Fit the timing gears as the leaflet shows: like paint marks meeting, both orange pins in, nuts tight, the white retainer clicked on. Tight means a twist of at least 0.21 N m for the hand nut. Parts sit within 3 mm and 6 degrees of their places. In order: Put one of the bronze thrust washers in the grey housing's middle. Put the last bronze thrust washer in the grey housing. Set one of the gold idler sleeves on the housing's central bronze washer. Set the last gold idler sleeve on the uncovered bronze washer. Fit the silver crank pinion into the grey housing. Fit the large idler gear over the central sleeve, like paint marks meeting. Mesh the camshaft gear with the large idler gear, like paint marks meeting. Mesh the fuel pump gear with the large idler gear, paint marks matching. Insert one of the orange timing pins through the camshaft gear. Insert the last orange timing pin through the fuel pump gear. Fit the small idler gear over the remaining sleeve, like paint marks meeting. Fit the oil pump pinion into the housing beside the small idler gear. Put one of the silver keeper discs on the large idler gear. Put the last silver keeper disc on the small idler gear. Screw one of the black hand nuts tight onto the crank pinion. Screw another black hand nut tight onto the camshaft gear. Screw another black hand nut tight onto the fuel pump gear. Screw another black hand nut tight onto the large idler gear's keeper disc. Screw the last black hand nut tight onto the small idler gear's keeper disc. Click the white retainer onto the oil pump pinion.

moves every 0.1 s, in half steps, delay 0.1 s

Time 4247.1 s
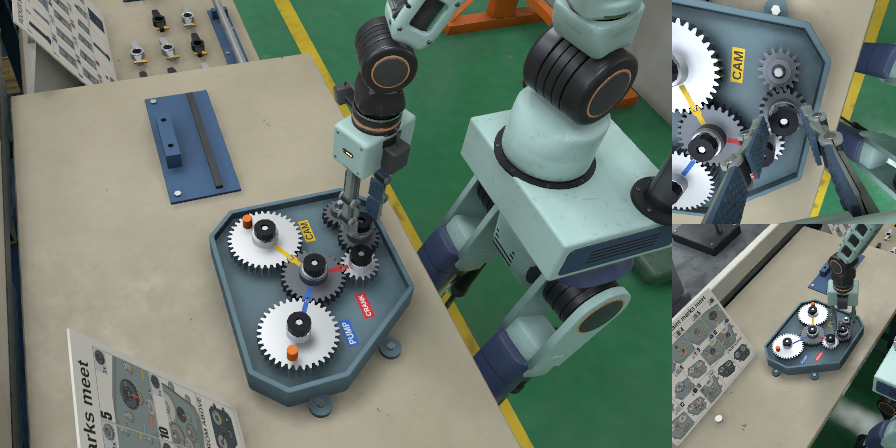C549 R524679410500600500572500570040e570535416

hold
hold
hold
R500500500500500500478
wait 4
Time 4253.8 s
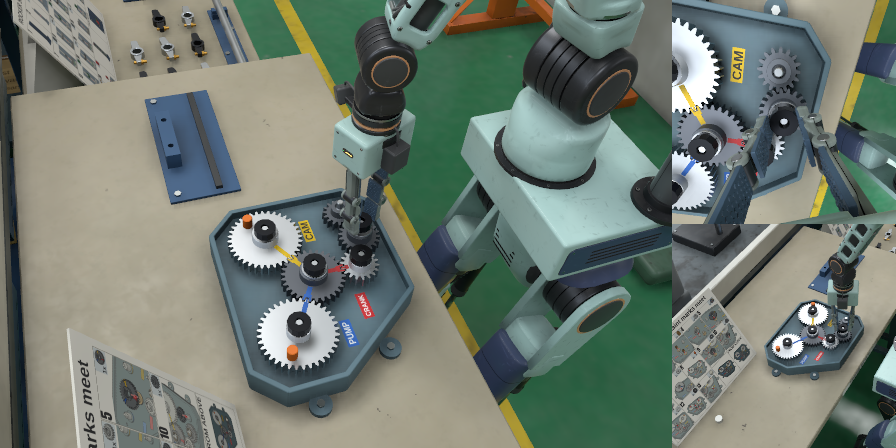C549 R524679410500600500572500570031e570535416

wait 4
R500500500500500500515
R500500500500500500509
hold
hold
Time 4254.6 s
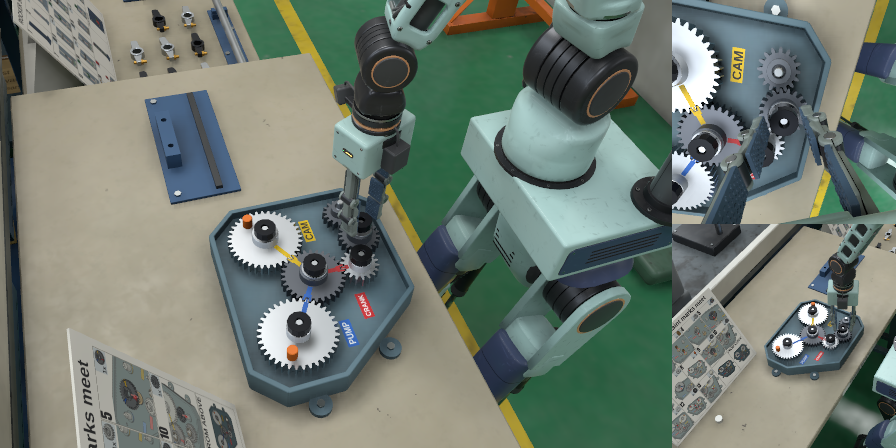C549 R524679410500600500572500570040e570535416

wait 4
R500500500500500500478
hold
hold
hold
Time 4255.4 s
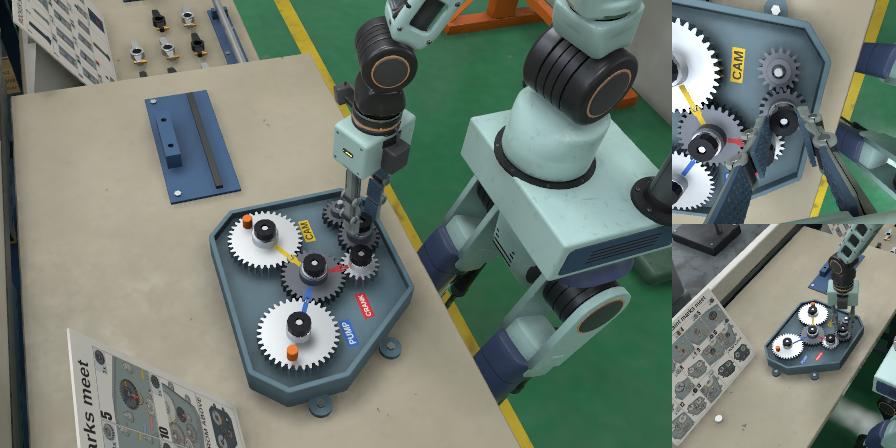C549 R524679410500600500572500570032e570535416

hold
hold
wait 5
R500500500500500500515
R500500500500500500509
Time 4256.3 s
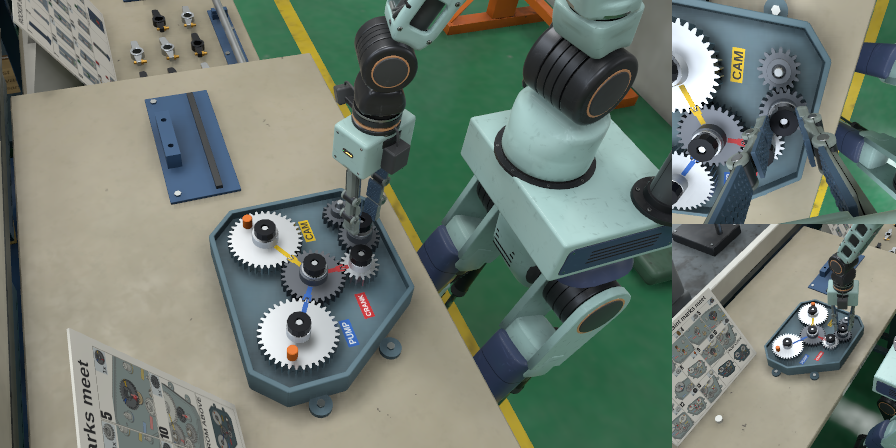C549 R524679410500600500572500570031e570535416

hold
hold
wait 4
R500500500500500500478
hold
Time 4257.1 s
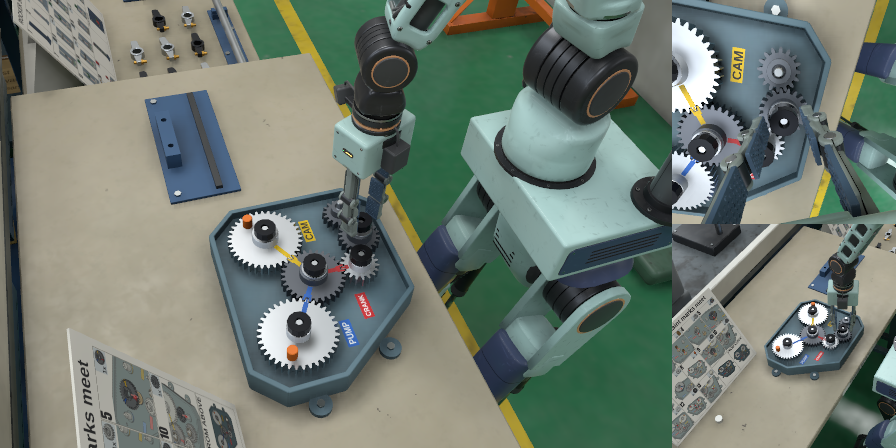C549 R524679410500600500572500570040e570535416

hold
hold
hold
hold
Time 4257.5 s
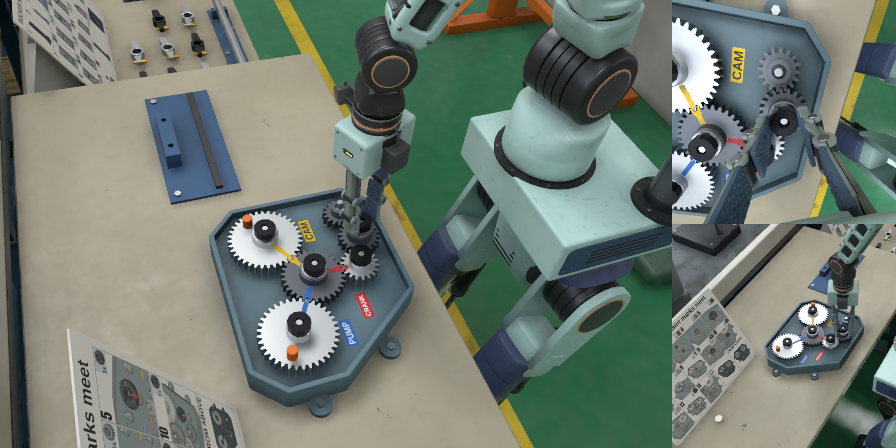C549 R524679410500600500572500570032e570535416

hold
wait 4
R500500500500500500515
R500500500500500500509
hold
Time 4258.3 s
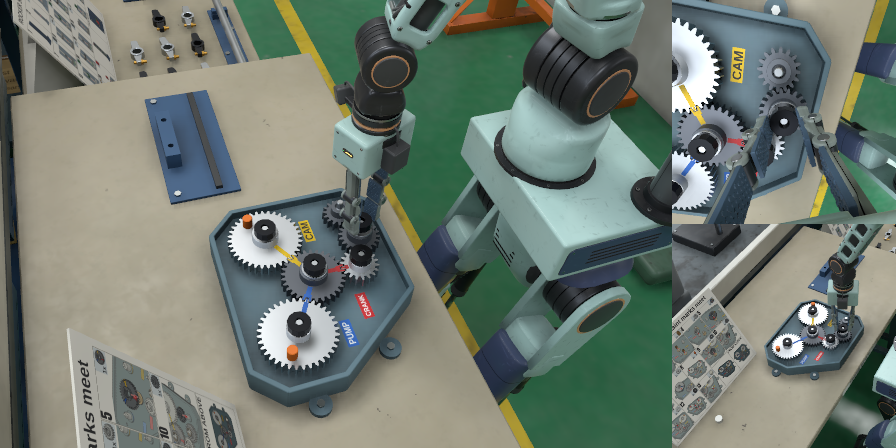C549 R524679410500600500572500570035e570535416

hold
hold
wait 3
R500500500500500500478
hold
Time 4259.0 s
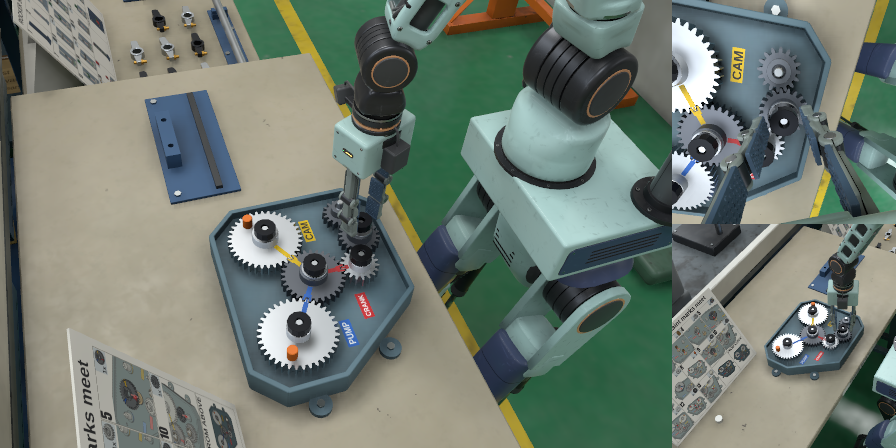C549 R524679410500600500572500570040e570535416

hold
hold
hold
hold
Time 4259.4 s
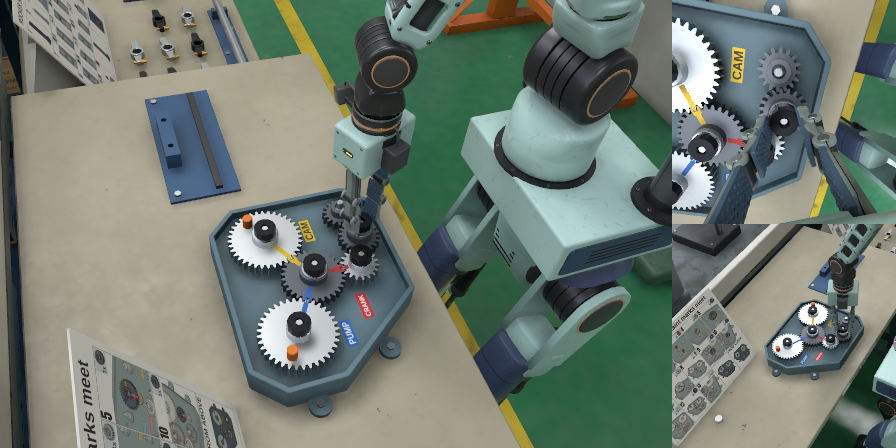C549 R524679410500600500572500570032e570535416

hold
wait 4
R500500500500500500515
R500500500500500500509
hold
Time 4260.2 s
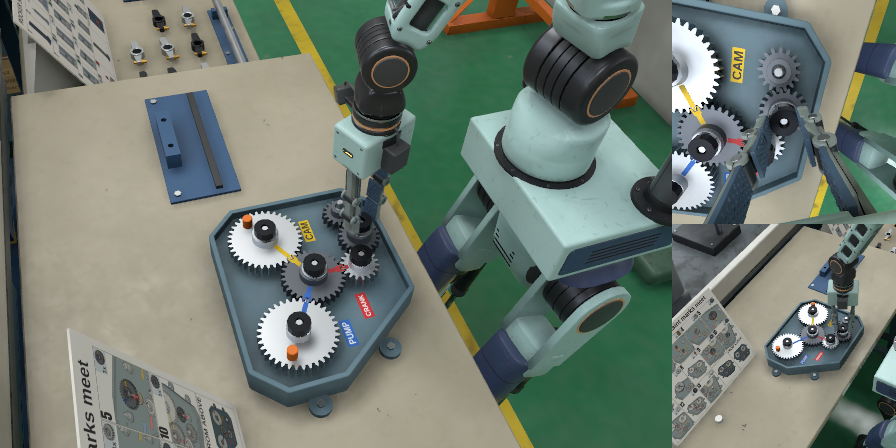C549 R524679410500600500572500570035e570535416

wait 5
R500500500500500500478
hold
hold
hold
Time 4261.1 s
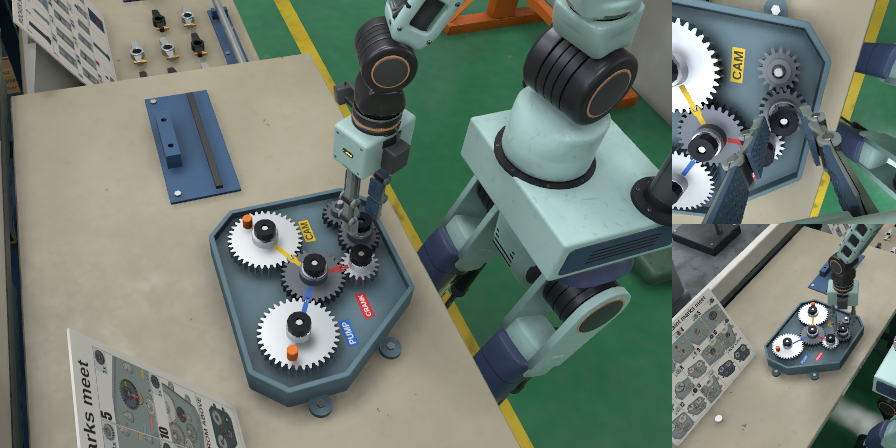C549 R524679410500600500572500570034e570535416

hold
hold
hold
hold
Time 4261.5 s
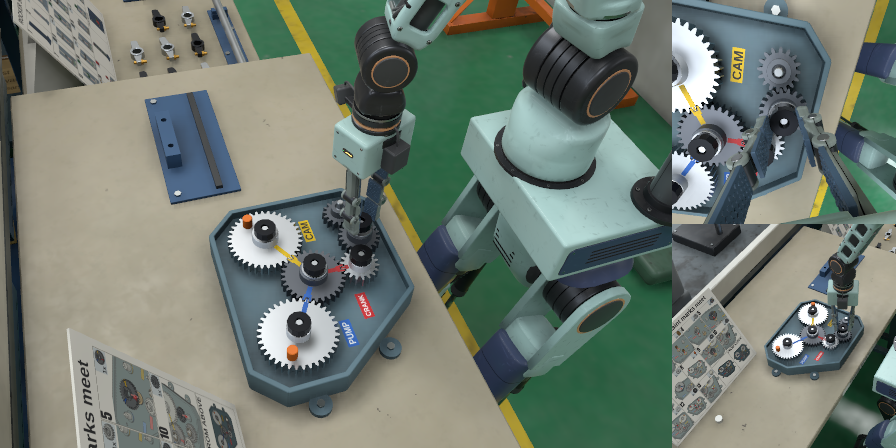C549 R524679410500600500572500570031e570535416

hold
hold
hold
R500500500500500500514
R500500500500500500509
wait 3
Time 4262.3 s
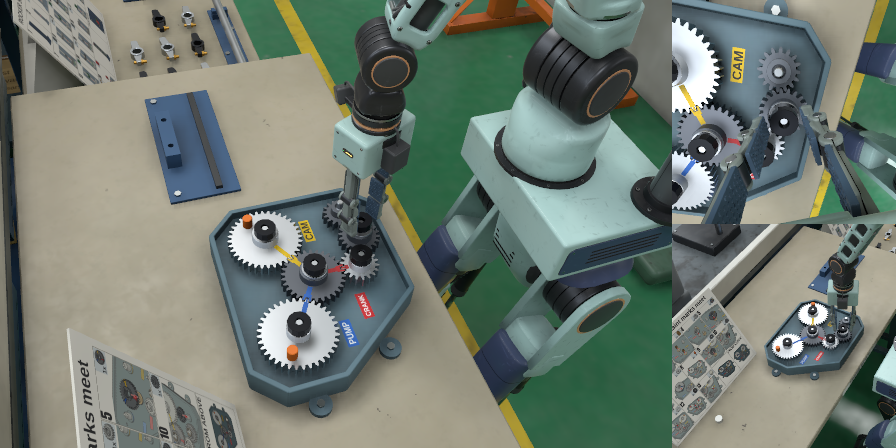C549 R524679410500600500572500570040e570535416

hold
hold
hold
R500500500500500500478
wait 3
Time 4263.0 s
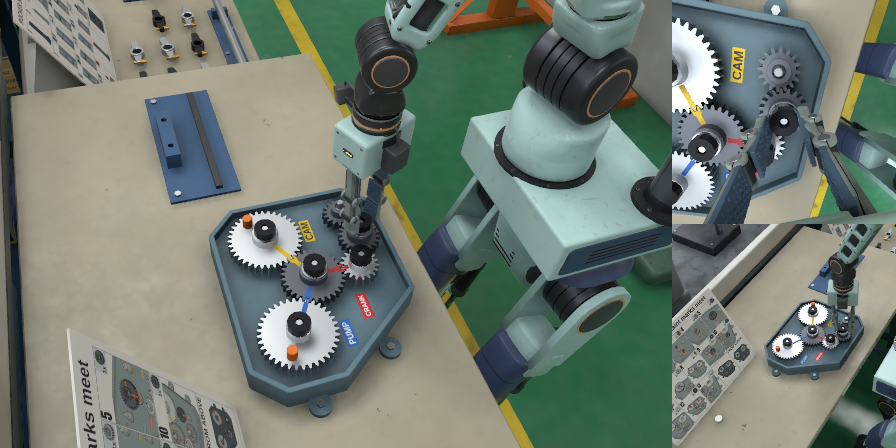C549 R524679410500600500572500570032e570535416

hold
hold
hold
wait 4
R500500500500500500514
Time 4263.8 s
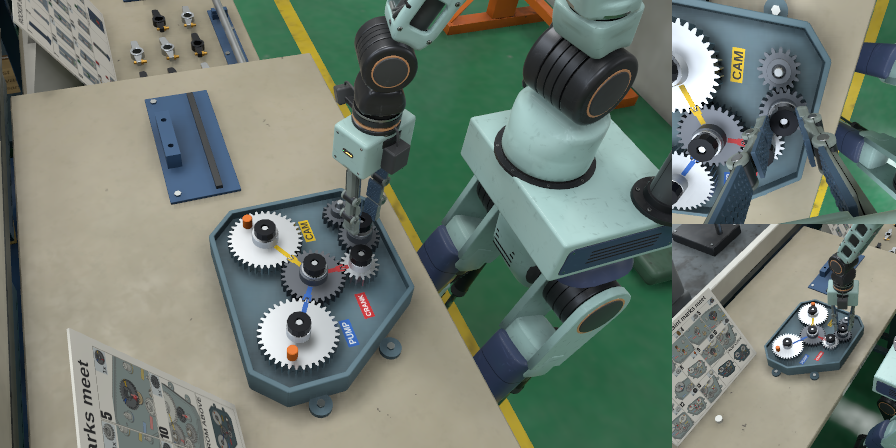C549 R524679410500600500572500570031e570535416

R500500500500500500509
hold
hold
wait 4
R500500500500500500478
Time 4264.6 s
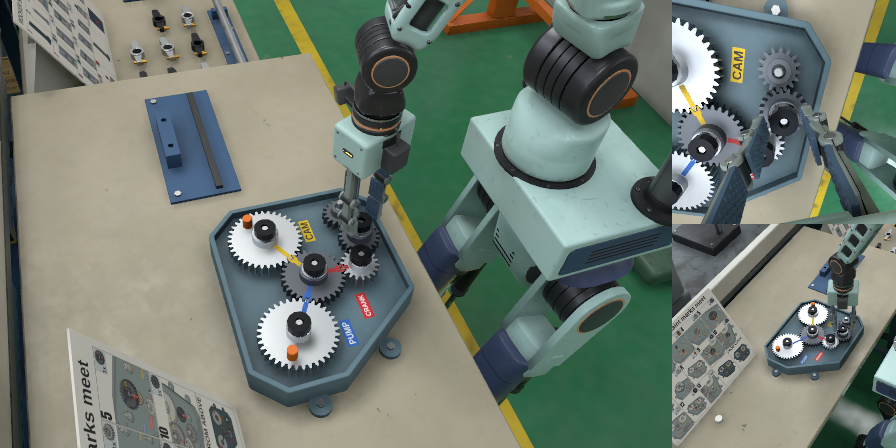C549 R524679410500600500572500570040e570535416

hold
hold
hold
hold
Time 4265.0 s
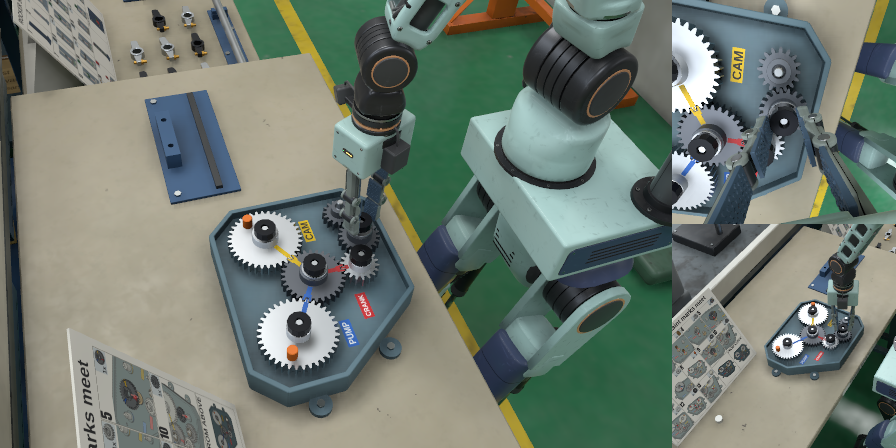C549 R524679410500600500572500570032e570535416

hold
hold
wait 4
R500500500500500500515
R500500500500500500509
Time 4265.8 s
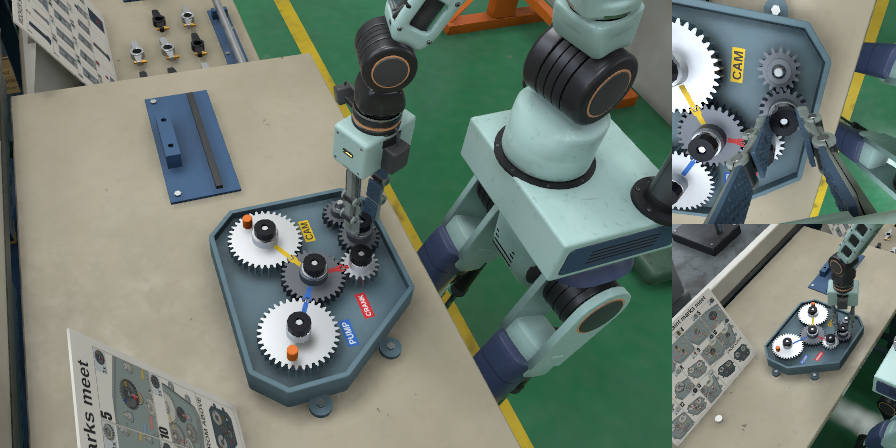C549 R524679410500600500572500570031e570535416

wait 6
R500500500500500500478
hold
hold
hold
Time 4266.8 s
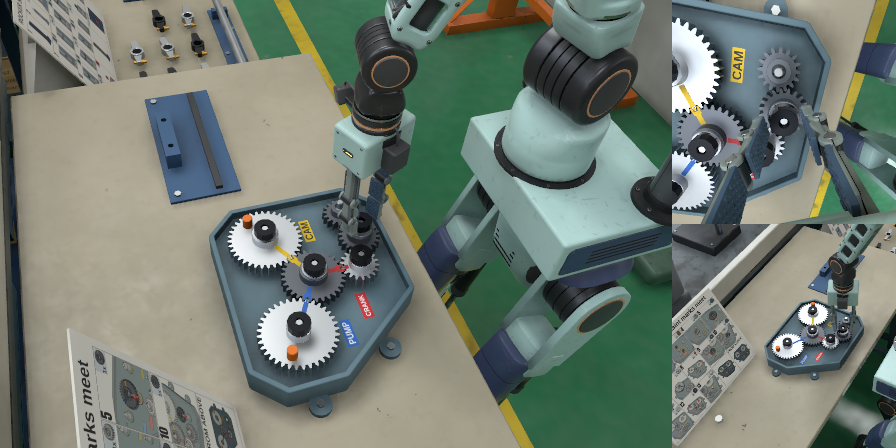C549 R524679410500600500572500570040e570535416

hold
hold
hold
hold
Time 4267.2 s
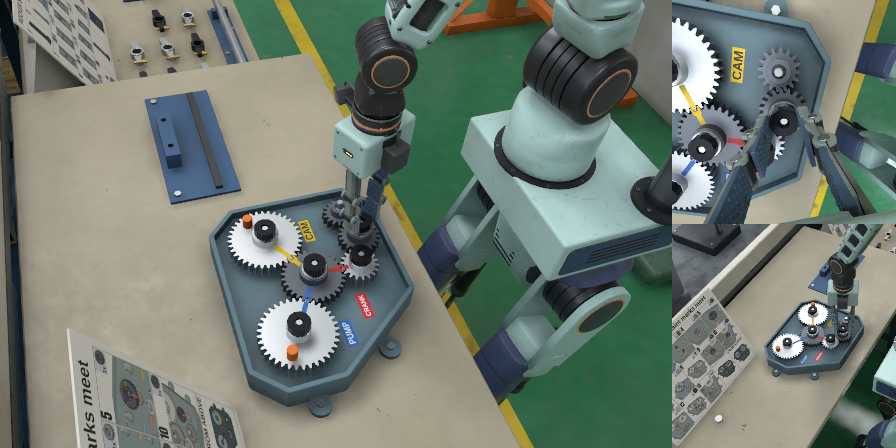C549 R524679410500600500572500570032e570535416

hold
hold
hold
hold
hold
R500500500500500500515
R500500500500500500509
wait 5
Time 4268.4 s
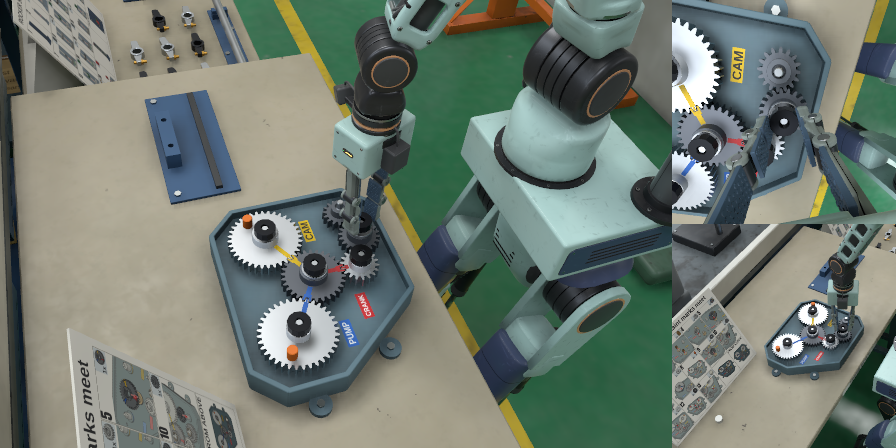C549 R524679410500600500572500570035e570535416

hold
hold
hold
hold
hold
R500500500500500500478
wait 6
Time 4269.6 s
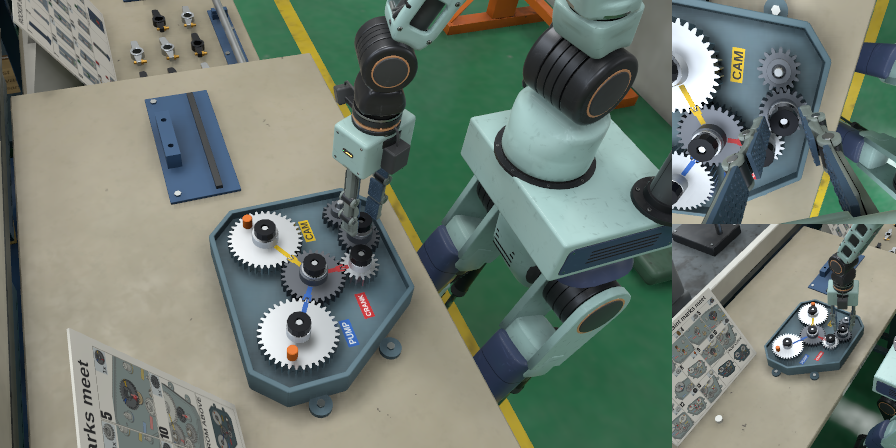C549 R524679410500600500572500570034e570535416

hold
hold
hold
hold
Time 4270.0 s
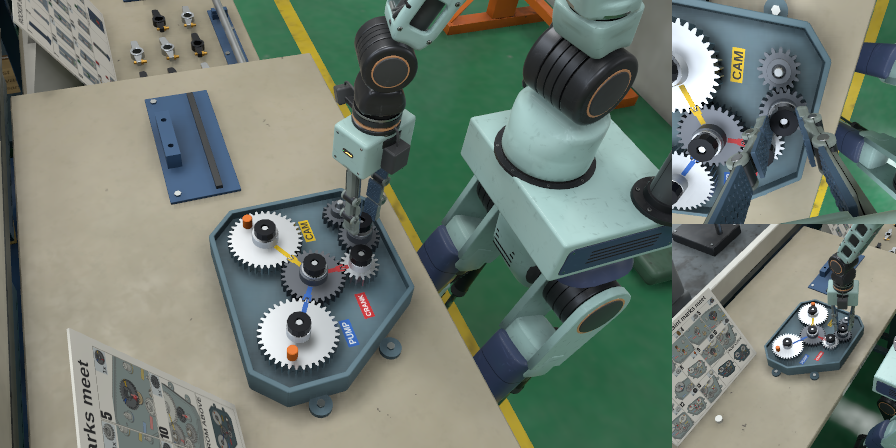C549 R524679410500600500572500570031e570535416

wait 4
R500500500500500500515
R500500500500500500509
hold
hold
hold
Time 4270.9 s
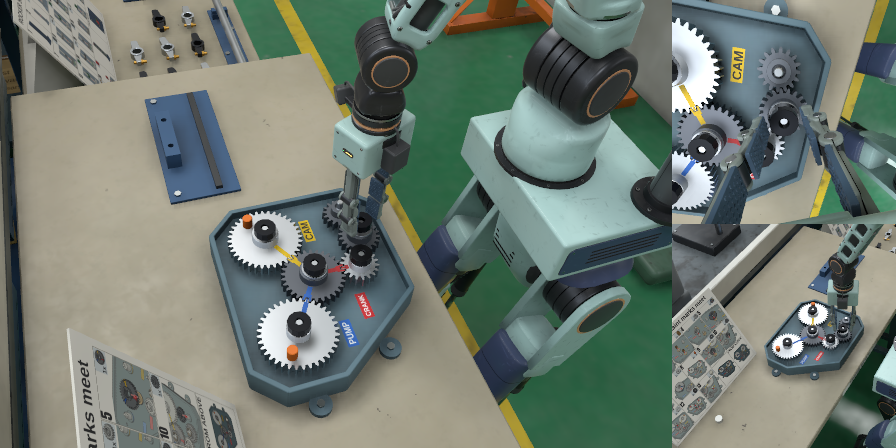C549 R524679410500600500572500570040e570535416

hold
hold
hold
R500500500500500500478
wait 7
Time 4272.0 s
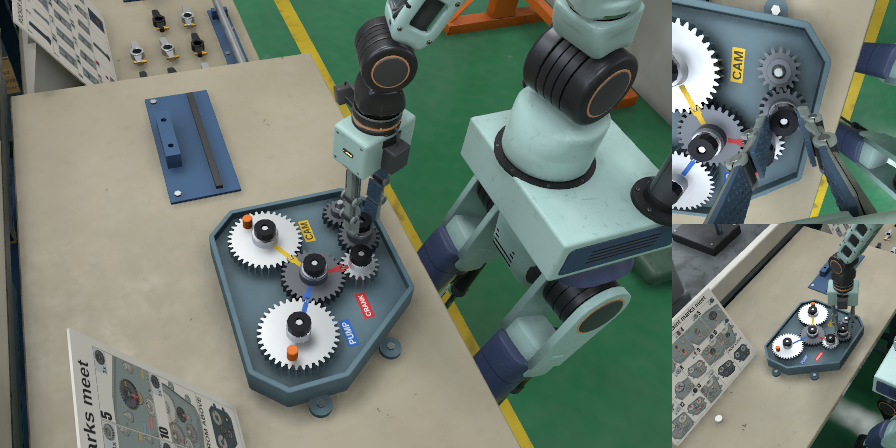C549 R524679410500600500572500570032e570535416

hold
hold
hold
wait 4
R500500500500500500515
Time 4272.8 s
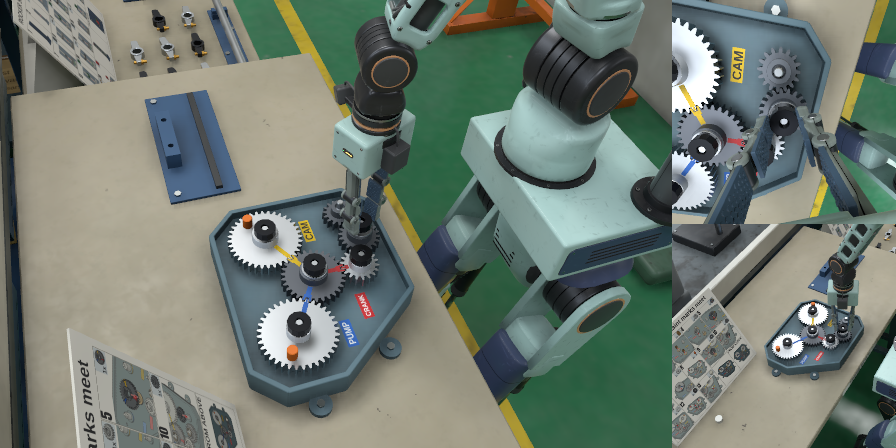C549 R524679410500600500572500570031e570535416

R500500500500500500509
hold
hold
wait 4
R500500500500500500478
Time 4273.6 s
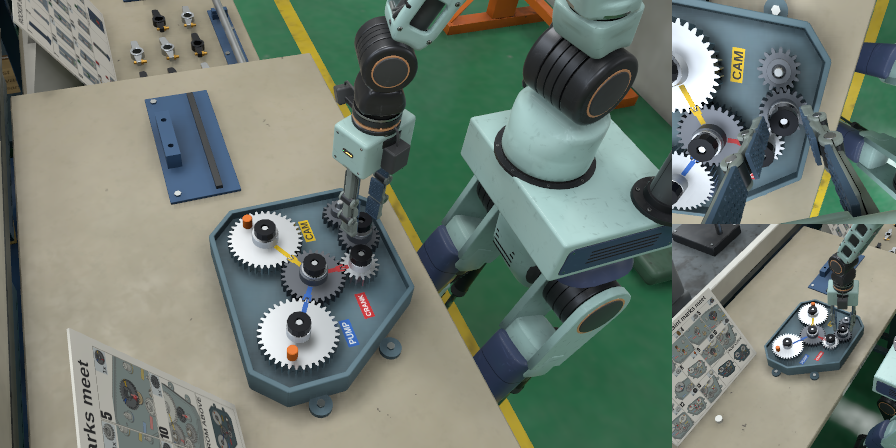C549 R524679410500600500572500570040e570535416

hold
hold
hold
hold
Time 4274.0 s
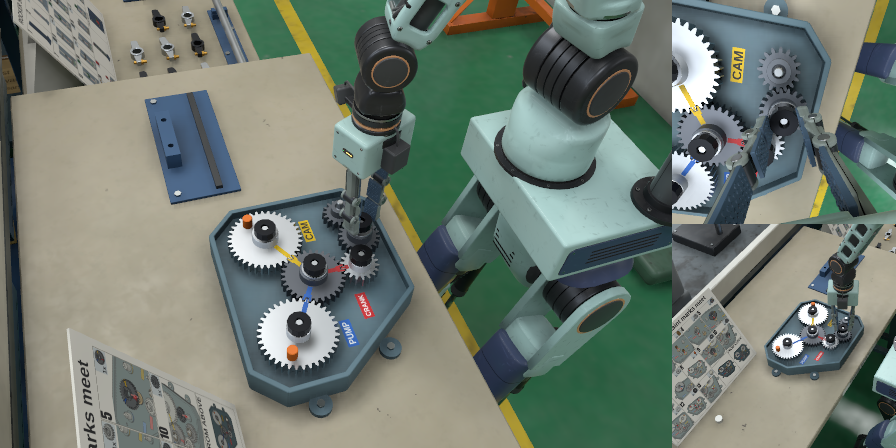C549 R524679410500600500572500570032e570535416

hold
hold
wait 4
R500500500500500500514
R500500500500500500509
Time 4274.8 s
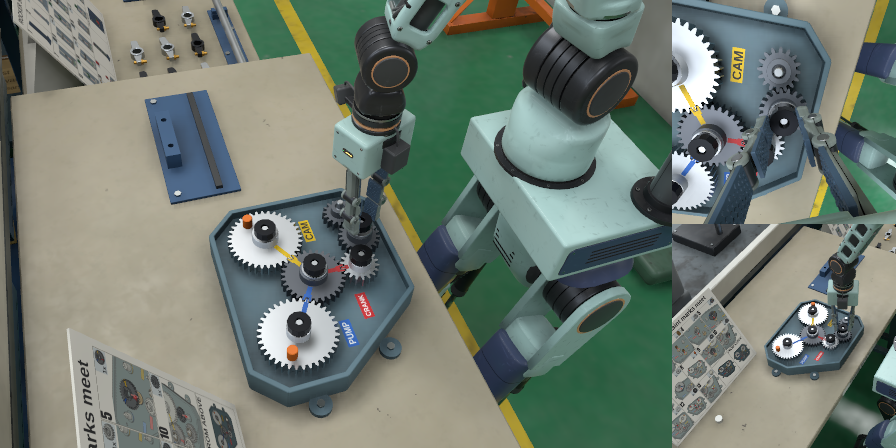C549 R524679410500600500572500570031e570535416

hold
hold
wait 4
R500500500500500500478
hold
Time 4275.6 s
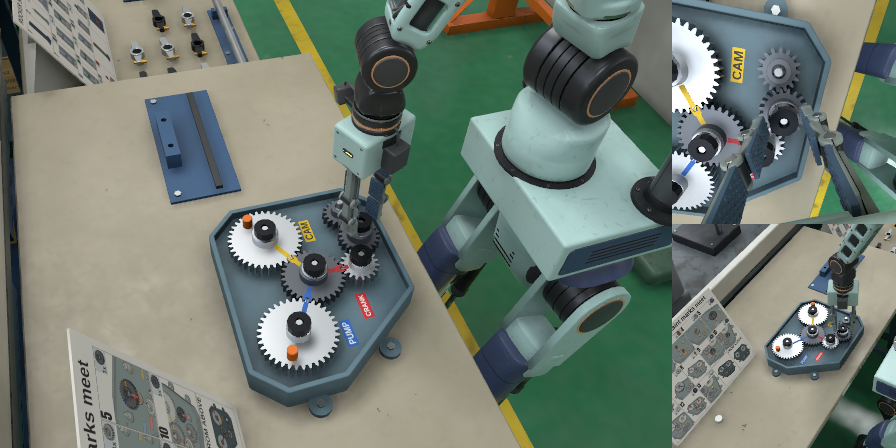C549 R524679410500600500572500570040e570535416

hold
hold
hold
hold
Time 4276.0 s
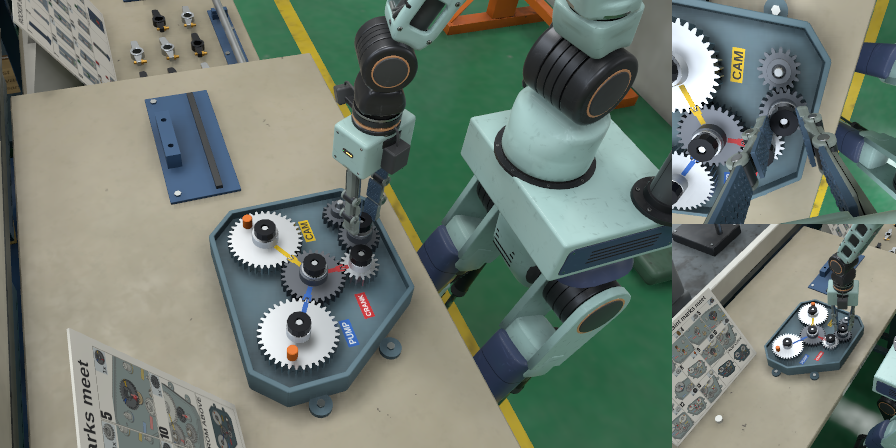C549 R524679410500600500572500570031e570535416

hold
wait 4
R500500500500500500514
R500500500500500500509
hold
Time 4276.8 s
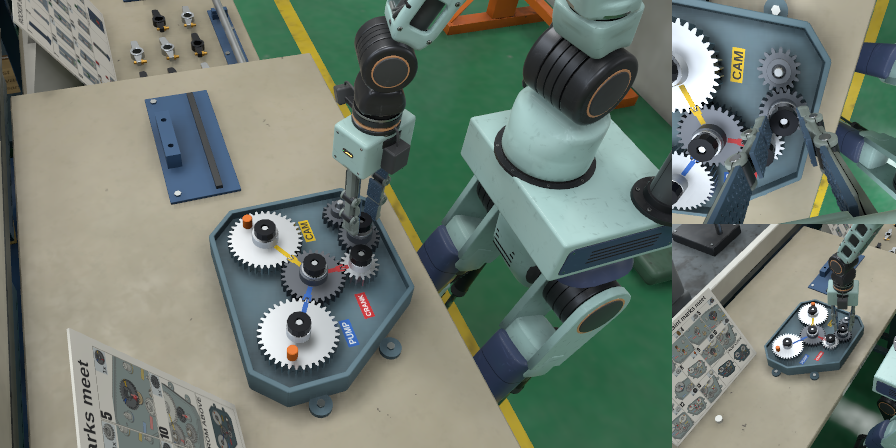C549 R524679410500600500572500570038e570535416

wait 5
R500500500500500500478
hold
hold
hold
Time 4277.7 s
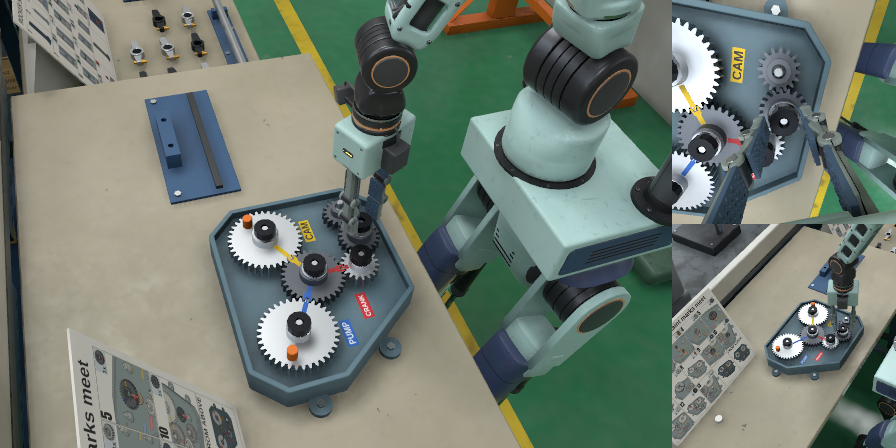C549 R524679410500600500572500570035e570535416

hold
hold
hold
hold
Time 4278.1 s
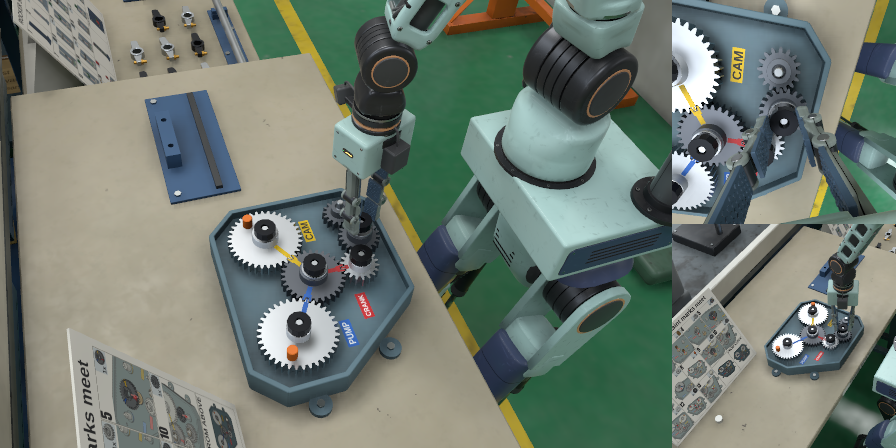C549 R524679410500600500572500570031e570535416

hold
hold
hold
R500500500500500500515
R500500500500500500509
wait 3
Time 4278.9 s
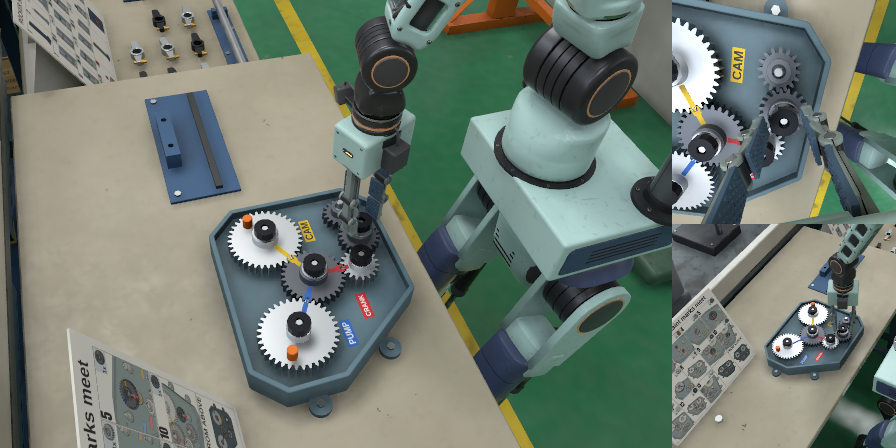C549 R524679410500600500572500570040e570535416

hold
hold
hold
R500500500500500500478
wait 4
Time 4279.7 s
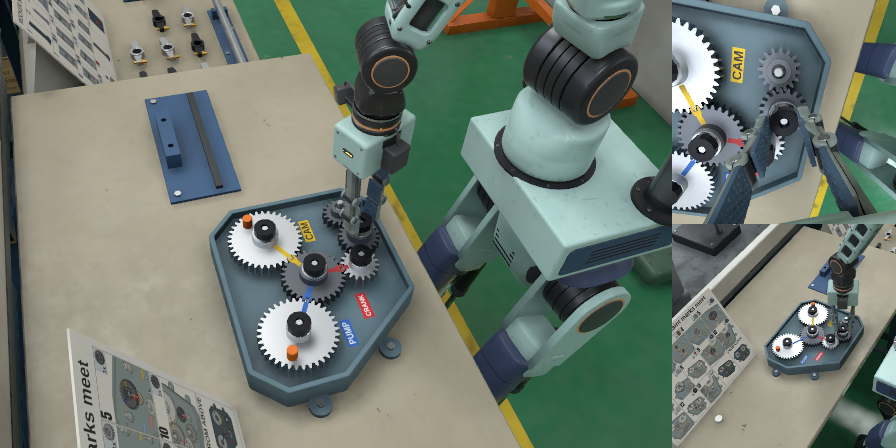C549 R524679410500600500572500570032e570535416

hold
hold
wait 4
R500500500500500500514
R500500500500500500509
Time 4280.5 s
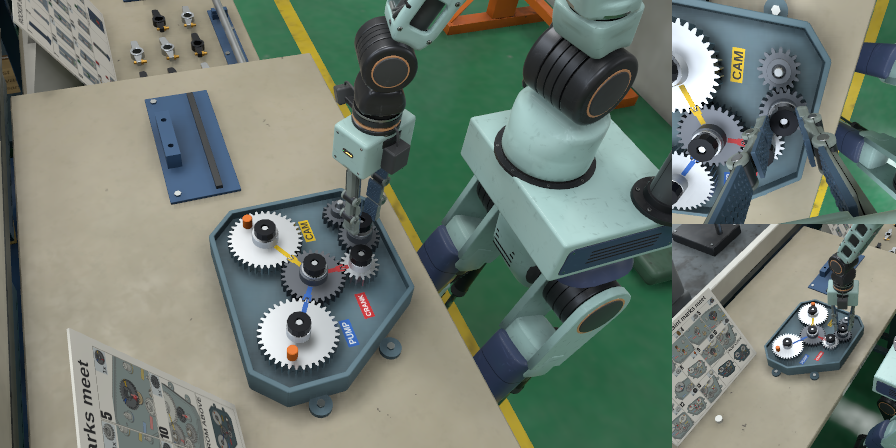C549 R524679410500600500572500570031e570535416

hold
hold
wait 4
R500500500500500500478
hold
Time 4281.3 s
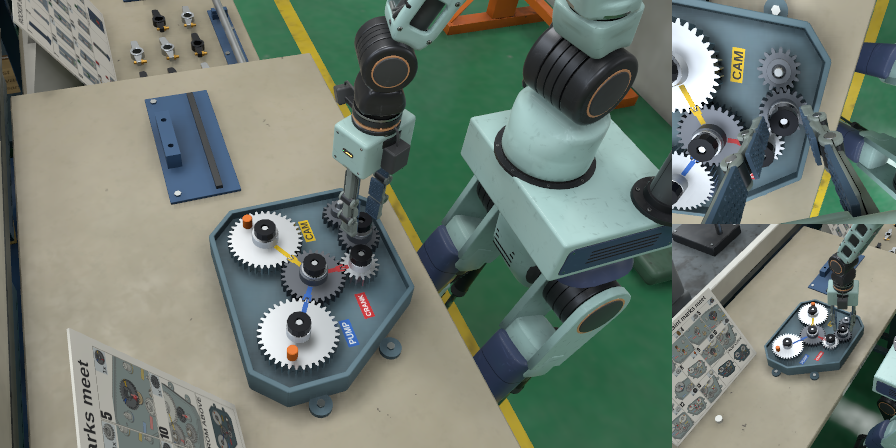C549 R524679410500600500572500570040e570535416

hold
hold
hold
hold
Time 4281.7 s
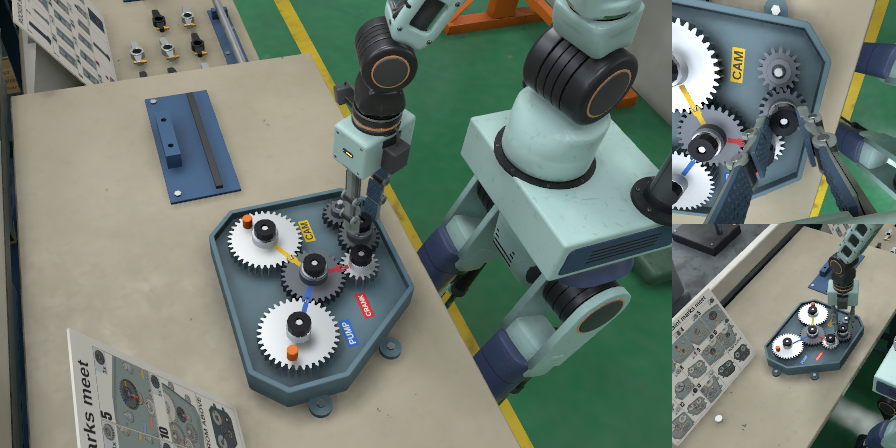C549 R524679410500600500572500570032e570535416

hold
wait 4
R500500500500500500514
R500500500500500500509
hold
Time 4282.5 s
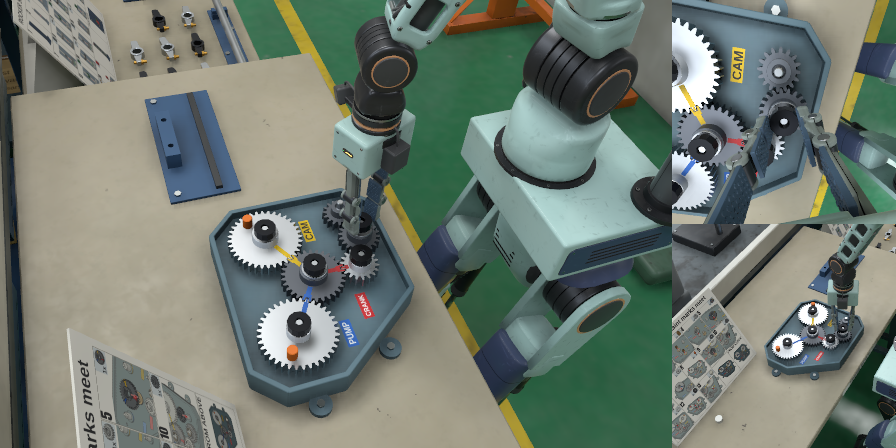C549 R524679410500600500572500570035e570535416

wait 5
R500500500500500500478
hold
hold
hold
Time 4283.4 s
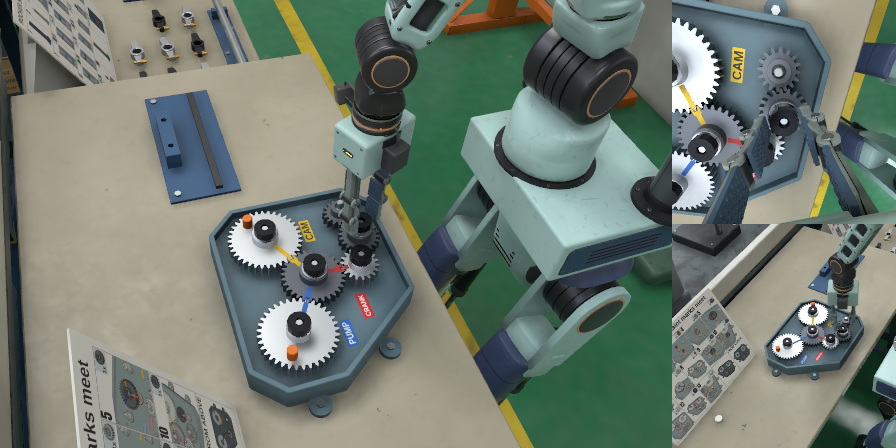C549 R524679410500600500572500570033e570535416

hold
hold
hold
hold
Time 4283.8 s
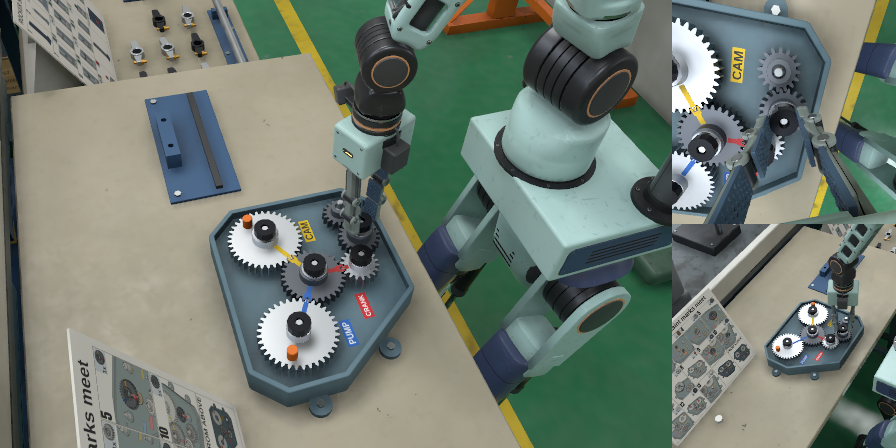C549 R524679410500600500572500570031e570535416

hold
hold
hold
R500500500500500500514
R500500500500500500509
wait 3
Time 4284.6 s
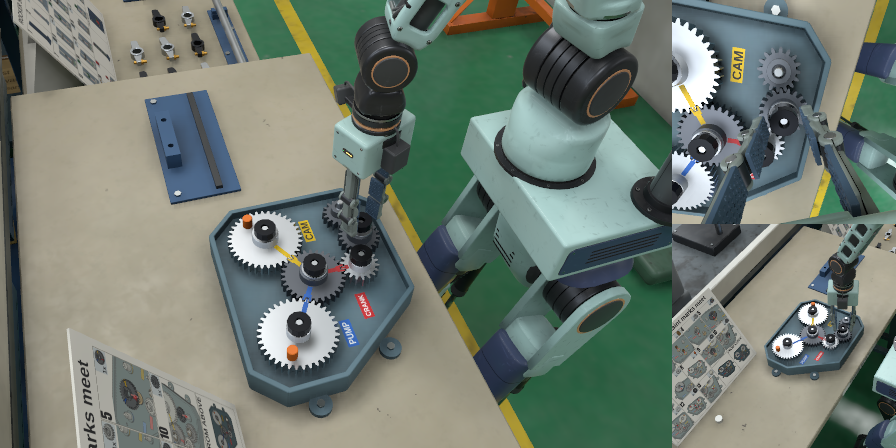C549 R524679410500600500572500570040e570535416

hold
hold
hold
R500500500500500500478
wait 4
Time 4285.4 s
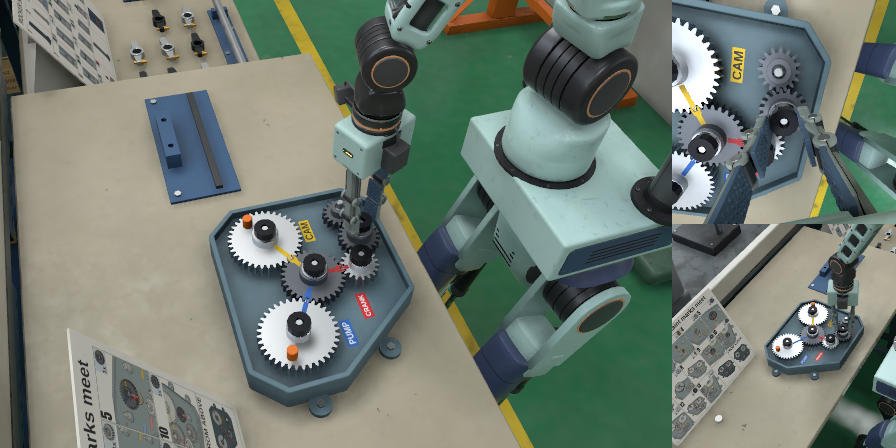C549 R524679410500600500572500570032e570535416

hold
hold
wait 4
R500500500500500500515
R500500500500500500509
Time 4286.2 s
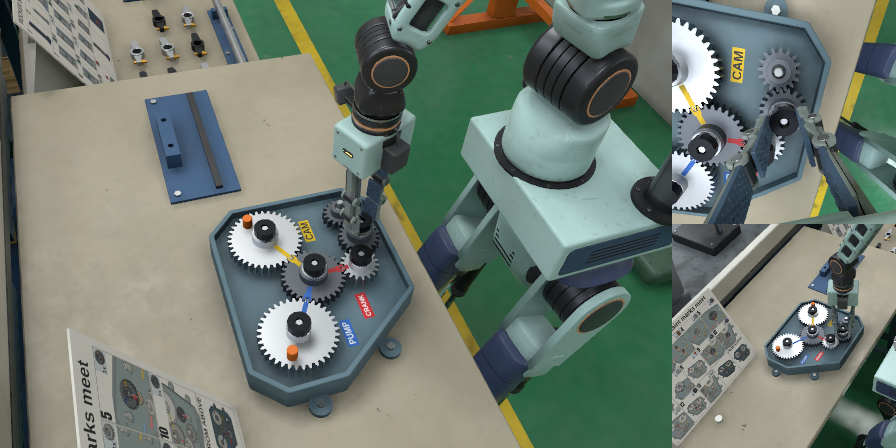C549 R524679410500600500572500570031e570535416

hold
hold
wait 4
R500500500500500500478
hold
